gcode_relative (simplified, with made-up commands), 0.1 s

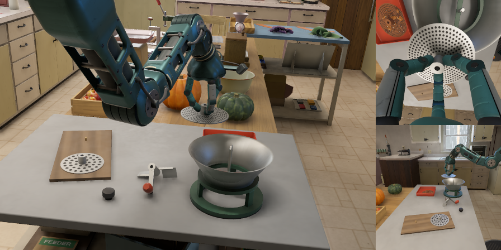R 600 170 1047, 12 5 -99, -99 -3 -12, 18, tips 0 -18 152, 15 8 152, -15 8 153. Base. Camera -171 -489 1430, 67 63 -40, 70 -72 5

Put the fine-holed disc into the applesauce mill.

G91 G1 X2.2 Y-21.9 Z-8.9 A0.3 B0.0 C-1.8 S2.9
